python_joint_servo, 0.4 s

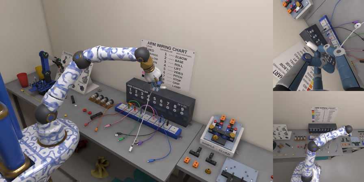R joints 6 42 -74 68 -116 -78 -8, 535 -389 1222, 47 -15 -87, -36 87 -34, 14, tips 0 28 102, 8 1 144, -8 1 144. Torso joints 575. Base. Camera -364 -924 1841, 67 52 -53, 62 -79 1
arm.servo_j([0.113, 0.731, -1.290, 1.188, -2.029, -1.368, -0.136])
arm.gripper.move(0.014)
arm.move_thumb(0.000, 0.028, 0.102)
arm.move_index(0.008, 0.001, 0.144)
arm.move_middle(-0.008, 0.001, 0.144)
torso.move(0.575)
base.move(0.000, 0.000, 0.000)

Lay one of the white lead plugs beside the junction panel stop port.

arm.servo_j([0.185, 0.823, -1.155, 1.291, -1.731, -1.217, 0.265])
arm.gripper.move(0.000)
arm.move_index(-0.005, 0.000, 0.137)
arm.move_middle(0.005, 0.000, 0.137)
